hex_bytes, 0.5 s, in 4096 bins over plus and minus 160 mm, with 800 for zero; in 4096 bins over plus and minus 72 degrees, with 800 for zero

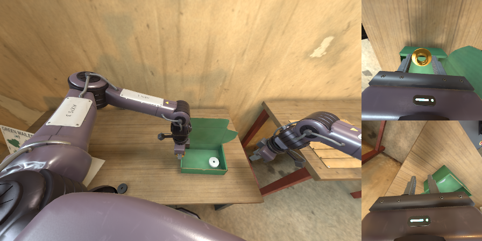R 356 548 261, -14 98 15, -74 0 -68, 30. L -3 591 304, 0 100 0, 8 0 100, 53. Base. Head 20 48. Camera 710, 0 75 67, 100 0 0

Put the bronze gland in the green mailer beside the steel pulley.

80D8017FC800800800B9124D82B9B280180B7D89B9800800800800800
